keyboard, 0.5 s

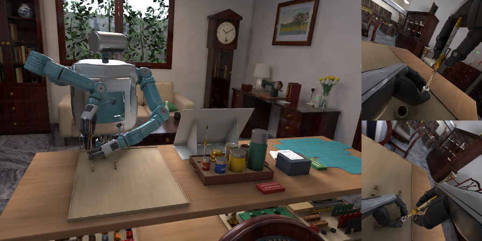R -415 426 1157, 0 100 0, -28 0 -96, 19, tips 15 30 124, 24 64 125, 7 64 125. L -410 526 1156, -90 42 13, 14 0 99, 10, tips 15 -34 124, 24 -58 125, 7 -59 125. Base. Camera 1391, 2 28 96, 100 -6 0

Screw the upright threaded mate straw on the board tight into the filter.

R> a1 q58 L> x10
